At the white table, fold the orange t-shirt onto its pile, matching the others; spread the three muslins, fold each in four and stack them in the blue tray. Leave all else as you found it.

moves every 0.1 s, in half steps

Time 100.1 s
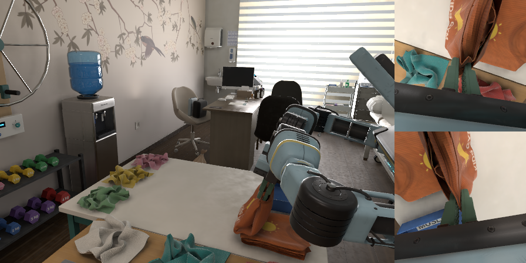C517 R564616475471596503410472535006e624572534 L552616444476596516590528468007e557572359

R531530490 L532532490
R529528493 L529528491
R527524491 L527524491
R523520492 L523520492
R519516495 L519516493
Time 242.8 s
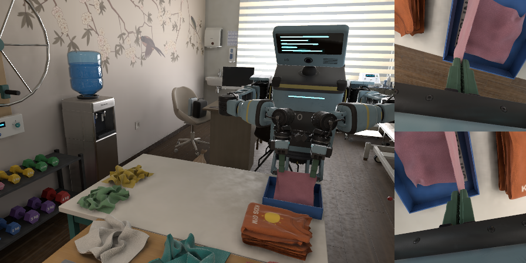C517 R583621509501599486465487407002e536565577 L613621498490599490534513593003e693557518

R511516526498500500500 L511518528
R510522524 L510522524498500500500e512500499
R510524522498500500500 L510524522
R507524521 L507522521
R506524517 L506524517500500500500
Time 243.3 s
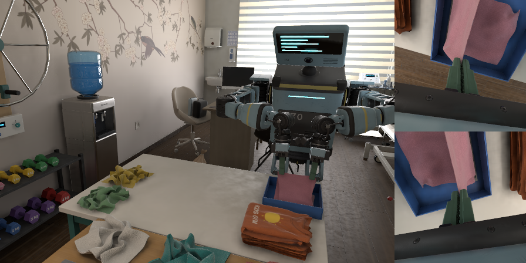C517 R586627515501599484465486407002e533568579 L615627505489599489534514593003e696558518

R504512509498500500500 L504514509
hold
R500500500
L500500500
hold
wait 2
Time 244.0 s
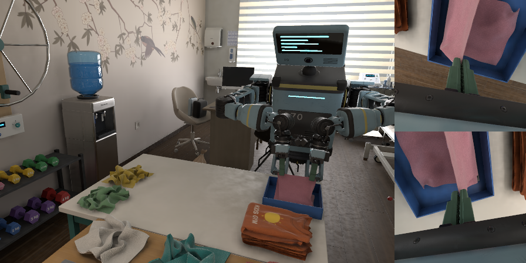C517 R586628516500599484465485407002e533569580 L615628505489599489534514593003e697559518

R504508507 L504506507498500500500
R510514514499500502500 L510514514
R511520518499498502500 L513520517496498501500
R513522517499498502500 L514522521496496501500
R513528519497498503500 L514526523
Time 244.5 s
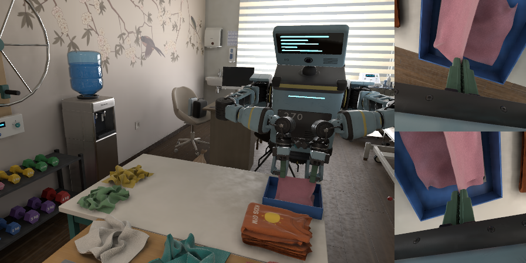C517 R589633520499598482467483407002e533571580 L618633510489598486532517593002e699560518

R514530523497498503500 L514530523496498499500
R515532525497498503500 L515534525496498499500
R514534523497498503500 L517534527496498501500
R514536523499498502500 L517536525496498501500e506510500
R514538523499500502500 L515538525
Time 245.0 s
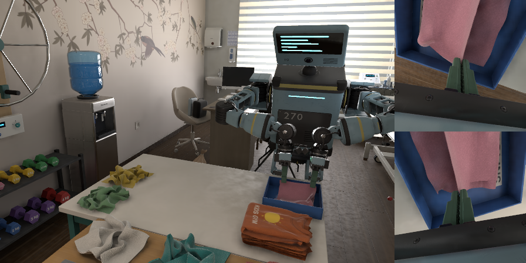C517 R593642527497598480469480407002e533576581 L622642517489598482531521593003e701564518

R514538521499500502500 L514538523498498499500
R511536520e506514499 L513538519
R508532516499498502500 L510534516
R507530513 L508532515
R505528511500500500500 L507526511
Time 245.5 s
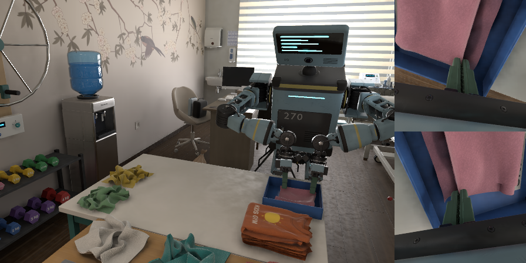C517 R596651532495598478470478407002e534581581 L625652522490598481530521593003e702569518

R504524507 L504522509
R501514504 L503514503
hold
hold
hold
R501498504500500500514 L503500503500500500513
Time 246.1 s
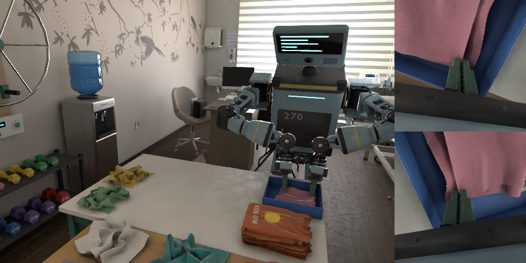C517 R596654532495598478470478407002e535583582 L626653523489598481530522593003e702571518

R502494508 L504496507
L503496505
hold
hold
hold
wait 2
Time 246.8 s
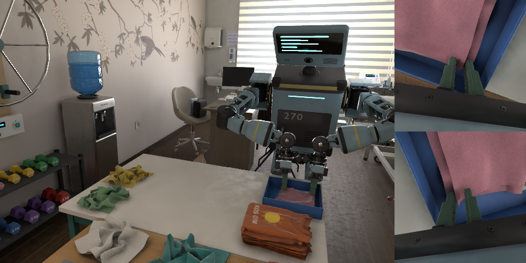C517 R596653533495598478470478407016e534582582 L626653523489598481530522593016e702571518

R503500505506500499500 L501500506505500497500
R504498509512500497500 L502500510511500495500
R503498512515500494500 L503498512513500495500
R502496510515500494500 L505498511515500494500
R502494508513500495500 L504492507513500495500
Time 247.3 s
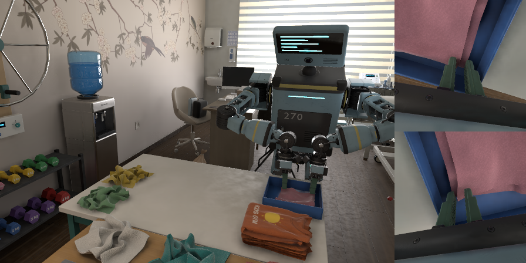C517 R597652536499599489469490406016e534582582 L627652526494599491531510595016e702571518

R503486505511500495500 L503484505512500497500e500486498
R501468504509500496500 L501468504510500498500
R501452504508500498500 L501454504507500496500
R499444502506500499500e496466493 L500444502505502497500
R496440499504500499500e495464495 L501440498506502499500
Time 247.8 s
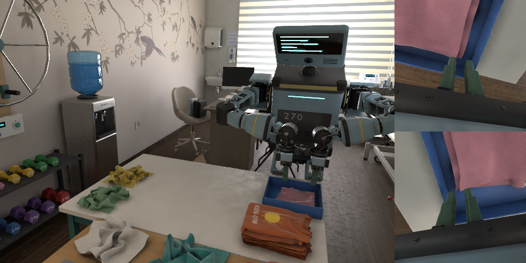C517 R597641536502600497468497405016e534577581 L627641527496600499532502595016e702565518

R489436497504502499500e492464500 L500436492504502499500
R484434494 L499432486
R477432491502502500500 L498432482502502500500
R473430490 L499430478
R470430489500502500500 L498430474500502498500
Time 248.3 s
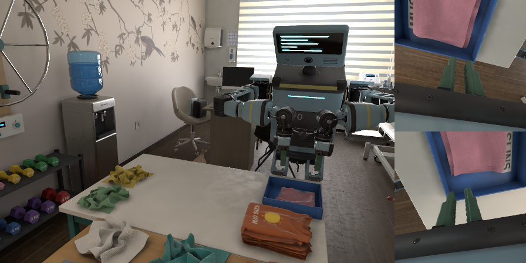C517 R592622534503600498467499406016e530568582 L627622522496600500533501594016e705556518

R470432487502502500500 L498430474500502498500e499462502
R470434487502502500500 L496434474502502500500e501460504
R472440488 L496440476502502500500e501468504
R482462492 L498462484
R493490498
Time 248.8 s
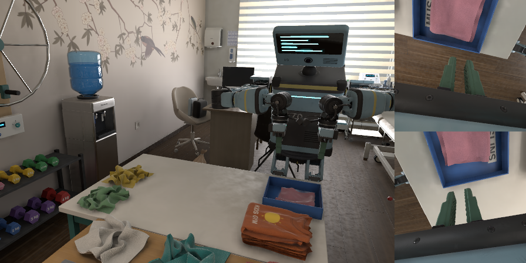C517 R585608531503600499466500406016e528560583 L626608516497600501535500594016e705547519

hold
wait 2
B500499500
B500497500
B500495500
B500493500
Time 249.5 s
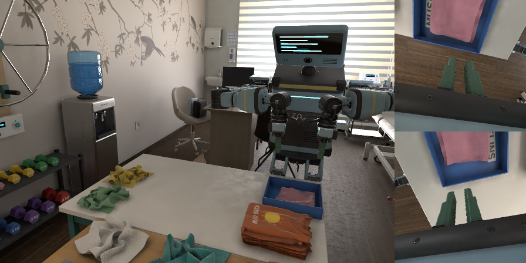C517 R584608532503600499466500406016e527560584 L625608516497600501535500594016e704547519

B500490500
B500488500
B500487500
B499485500
B499483500
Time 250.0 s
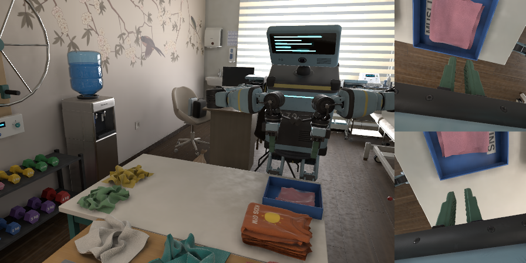C517 R578608534503600499466500406016e521560586 L619608519497600501535500594016e697547521

B500481500
B500480500
B500478500
B500476500
B499474500
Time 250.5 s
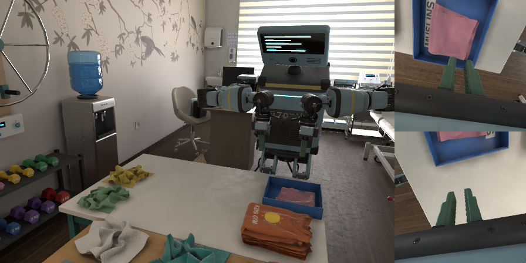C517 R567608538503600499466500406016e510560590 L608608523497600501535500594016e686547526

B499473500
B500471500
B500470500
B499468500
B499467500
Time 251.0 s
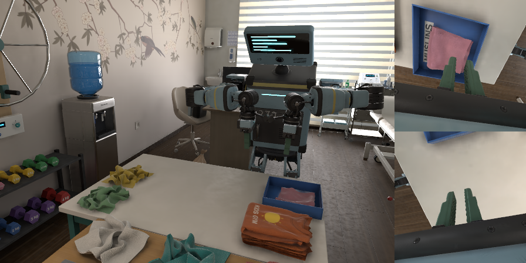C517 R552608544503600499466500406016e495560596 L593608529497600501535500594016e671547531

B500466501
B500465501
B499464500
B499463500
B499462500
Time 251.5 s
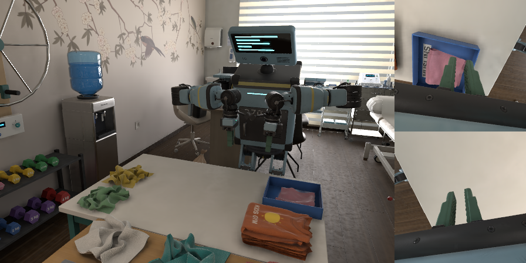C517 R534608551503600499466500406016e477560603 L575608536497600501534500594016e653547538

B500462500
B500461500
B499461500
B499460500
B499460500
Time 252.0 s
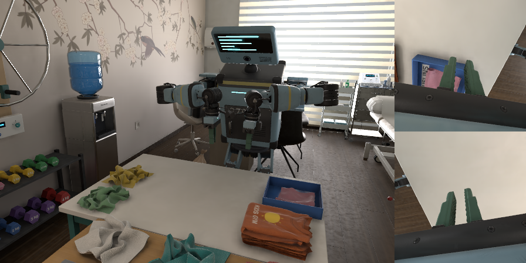C517 R514608559503600499466500406016e456560611 L555608543497600501534500594016e633547546

B499460500
B500460500
B500460500
B499460500
B499460500
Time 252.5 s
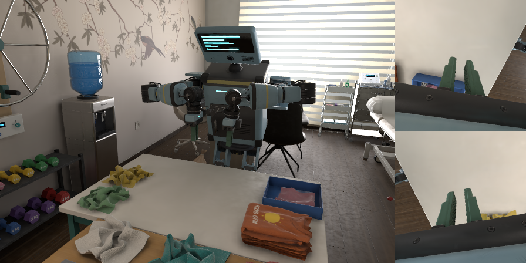C517 R493608566503600499466500406016e436560619 L534608551497600501534500594016e613547554

B499460500
B500461500
B500462500
B499463501
B499463501
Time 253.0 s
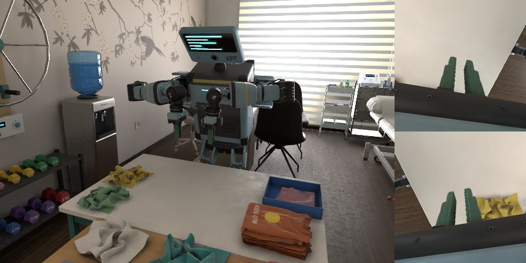C517 R473608574503600499466500406016e416560626 L514608559497600501534500594016e593547562

B500464500
B500465500
B499466500
B499467500
B499469500
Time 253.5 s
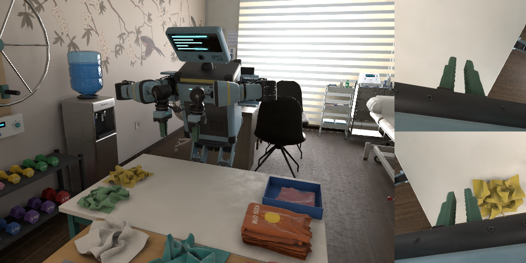C517 R456608581503600499466500406016e398560633 L497608566497600501534500594016e575547569

B500470500
B500472500
B500473500
B499474500
B499476500
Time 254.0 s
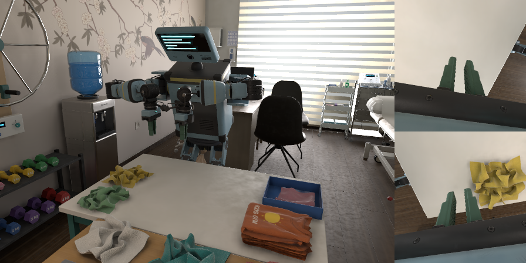C517 R441608586503600499466500406016e384560638 L482608571497600501534500594016e561547574

B500478500
B500480500
B500481500
B500483500
B500485500
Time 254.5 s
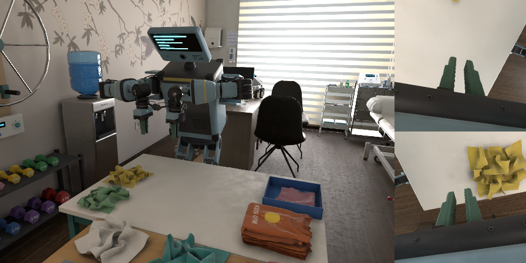C517 R431608590503600499466500406016e373560642 L472608575497600501534500594016e550547578

B499487500
B499489500
B500491500
B500494500
B500496500
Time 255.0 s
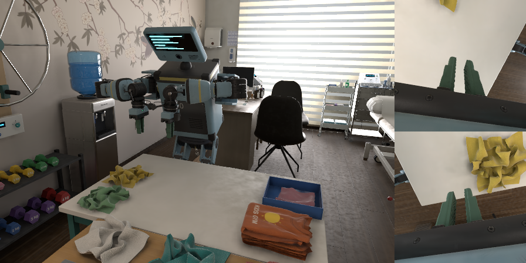C517 R426608592503600499466500406016e368560644 L467608577497600501534500594016e545547580

B500497500
hold
hold
hold
hold
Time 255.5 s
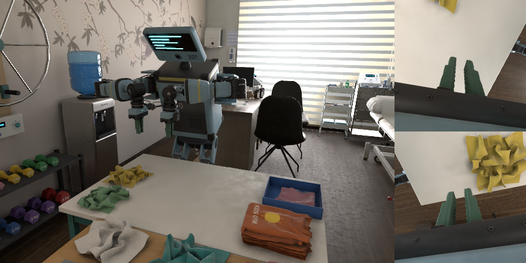C517 R425608593503600499466500406016e367560644 L466608577497600501534500594016e544547580

R484518500500500500514 L484518500500500500514
R465536499 L467536500
R453552495500500502500 L455552501500500498500
R451560494 L451558500
R451570494500502502500 L451570500500500498500
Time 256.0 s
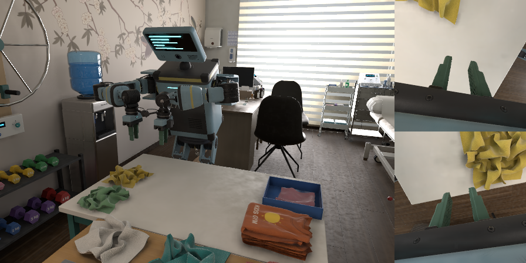C517 R416619592502600499466500406030e364565648 L457618577498600501534500594030e535553580

R450576490500502502500 L452576498e442538506
R454582489 L454580497498500499500e445540510
R460582487500500502500 L460580496e449544511
R468578487 L468580496e458546513
R478572487 L476574494e464544513
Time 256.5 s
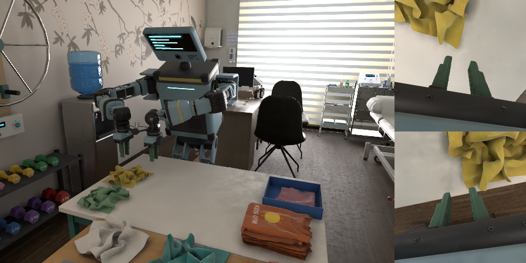C517 R404640589501600500466501406030e362575652 L446640576500600500534500594030e520565582

R484562487 L482562494
R487554491 L489554497
R492528494 L493528498
L498508499
hold
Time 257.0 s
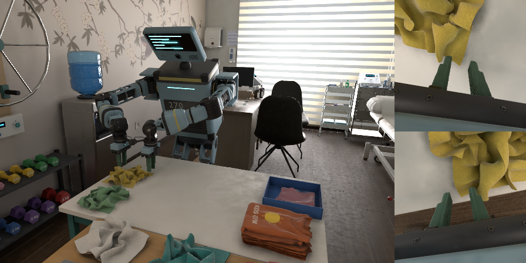C517 R401651587500600500466500406030e364580651 L443651575499600500534500594030e516572585

L500500500500502498500
hold
L500500500500500500500
L500500500
R500508500 L500506500
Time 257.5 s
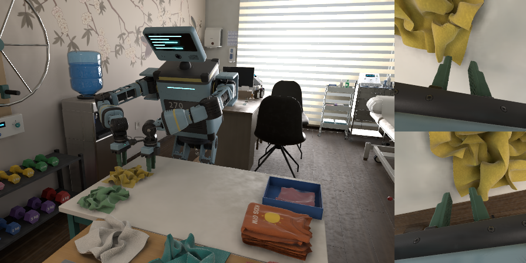C517 R401651587500600500466500406030e364580651 L443651575500600500535500594030e516572585

R499516502 L500516500
R497522503 L500522498
R494524501 L500524498
R496522501 L500524500
R497518503 L502520500
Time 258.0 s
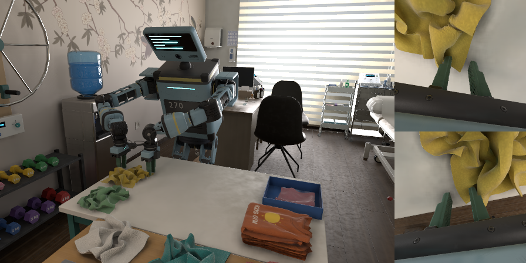C517 R401657588500600500466500406030e364583652 L443657575500600500535500594030e515576586

R499510502e500498498
R498506500
hold
hold
R498506500502502501485 L502506500500500500485
